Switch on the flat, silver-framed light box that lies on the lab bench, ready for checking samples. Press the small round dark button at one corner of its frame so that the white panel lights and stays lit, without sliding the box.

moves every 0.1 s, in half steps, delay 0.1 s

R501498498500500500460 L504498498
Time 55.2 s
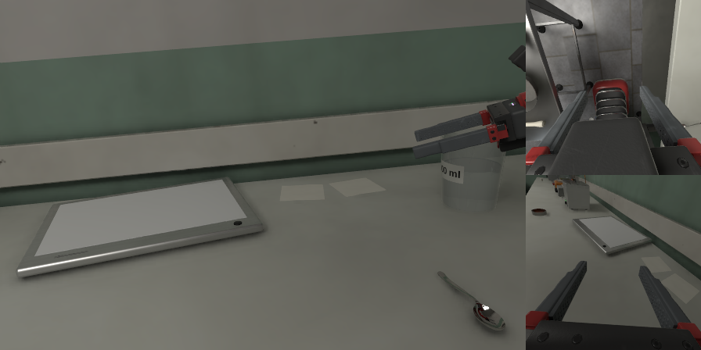C518 R555542407411529534535496594080e621524334 L465494250500600500490500599080e505432222

R489504507499500497460
R466512520500500491460
R438520536500502484460
R418526548498504478460
R406530552499506477463
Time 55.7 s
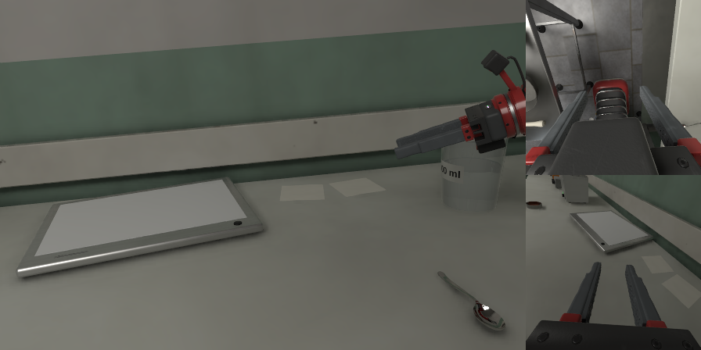C518 R548545412413535534535494594030e617523338 L465494250500600500490500599080e505432222

R401530552500508475500
R398532546501508473500
R397532540504510472500
R396534533506512473500
R394532529509514473500
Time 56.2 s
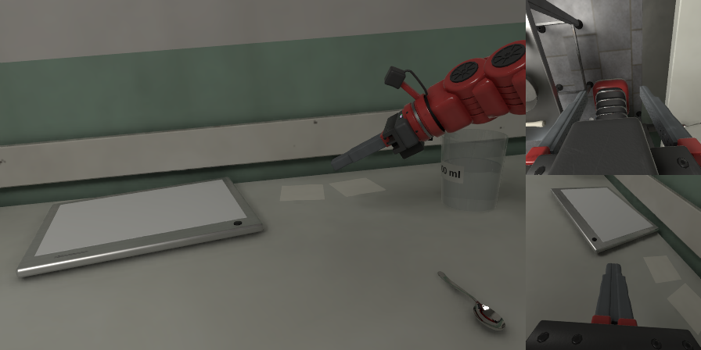C518 R524554423423552538537487592000e597518350 L465494250500600500490500599080e505432222

R393534522510514474500e380490508 Le500498500
R394536516512516475500e374492500 Le500498500
R408532508512514479500e386494491 Le500498500
R429522504510512483500e407492486
R460512502507510488500
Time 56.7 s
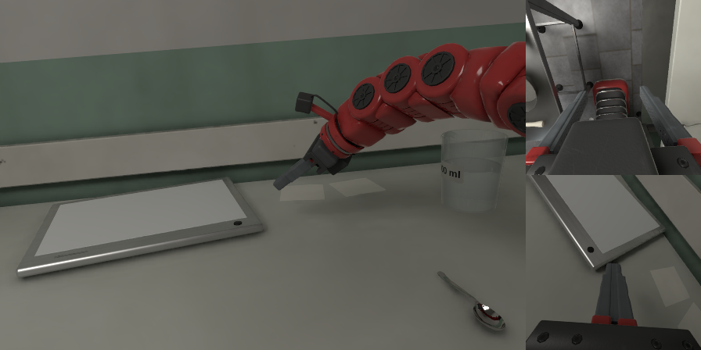C518 R500563427438561548541473587000e571516352 L465495250500600500490500599080e505432222

R481504501
R497502498
hold
hold
hold
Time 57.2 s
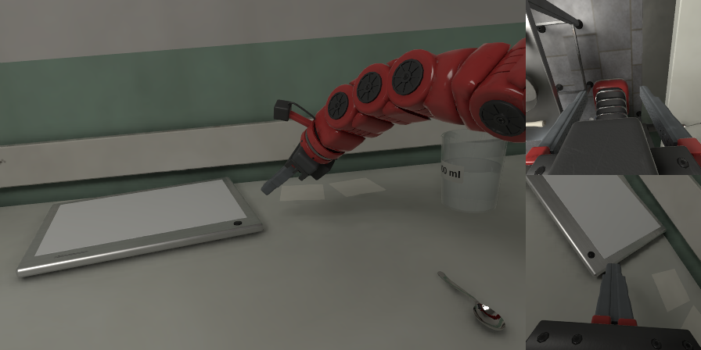C518 R495564428442563552543470585000e563515351 L465494250501600500490500599080e505432222

hold
R504496498
R506494497
hold
R504494498
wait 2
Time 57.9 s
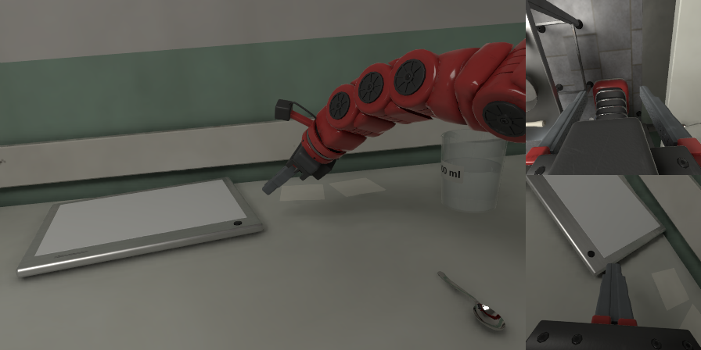C518 R496564428442563552543470585000e564515350 L465494250500600500490500599080e505432222

hold
R469510503502500501500
R437526506
R419542505
R427544503501502498500
R453538501
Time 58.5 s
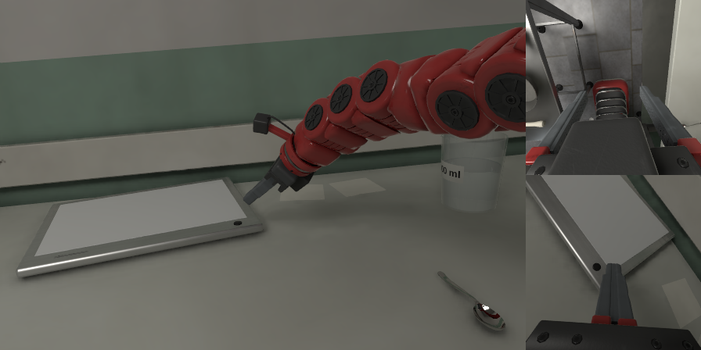C518 R485570429441562552543470585000e553514352 L465495250500600500490500599080e505432222

R481530496
R499516497
R503510495501500498500
R501504498e492502502
R499504497 L501498498
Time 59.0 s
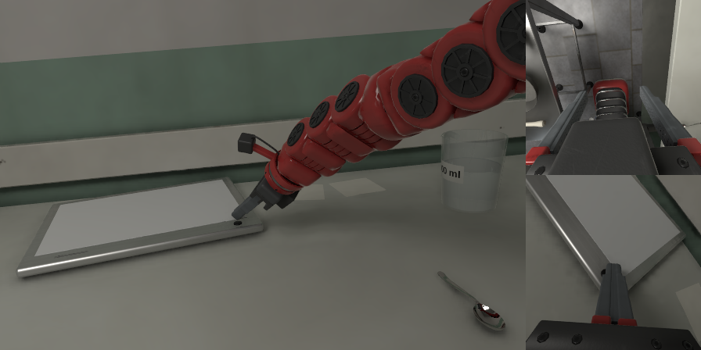C518 R481577429442562553543469585000e544513354 L465494250500600500490500599080e505432222

R502504501
R501502498
hold
hold
hold
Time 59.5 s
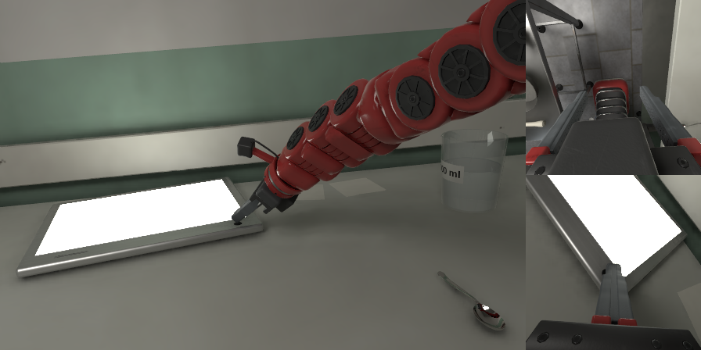C518 R480578429442562553543468584000e544513354 L465494250500600500490500599080e505432222

R504482498
R505462496500500500540
R515434490500502500540
R526416478500502500540e546496471
R538404466500500500540e577496477 Le500498504
R544408458500498500540
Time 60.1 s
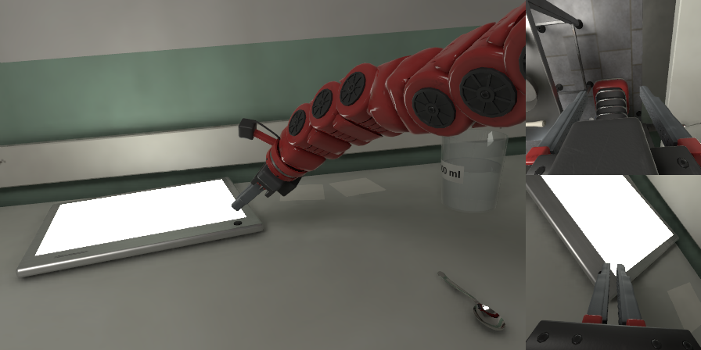C518 R483568428443562553544469584016e549512350 L465495250501600500490500599080e505432222

R542424459500498500540
R534444464499498502535 L503496499
R521470475
hold
L502498497
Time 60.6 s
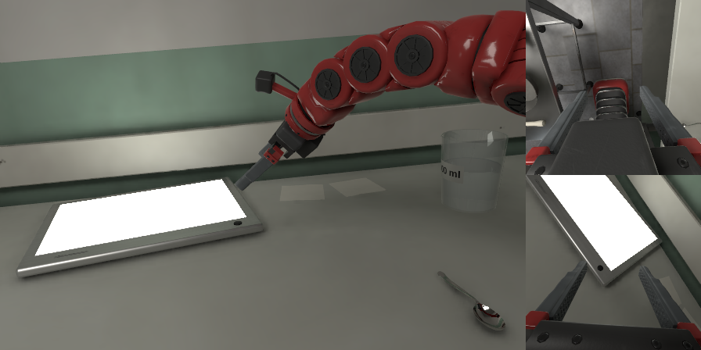C518 R490552420443562554544468584080e566509348 L465494250501600500490500599080e505432222

L502498497
hold
hold
hold
hold
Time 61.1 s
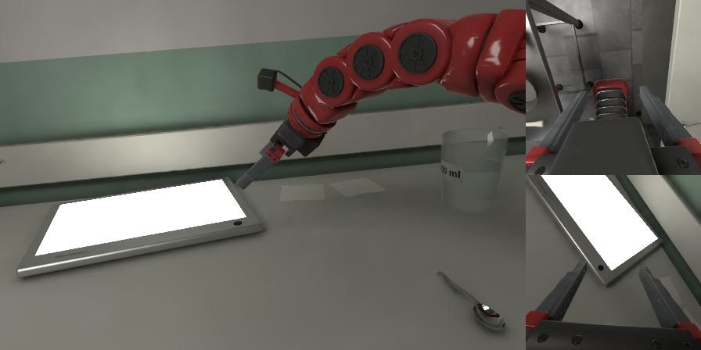C518 R491552420442562553544469584080e567509349 L465494250501600500490500599080e505432222

hold
hold
L504498498
hold
hold
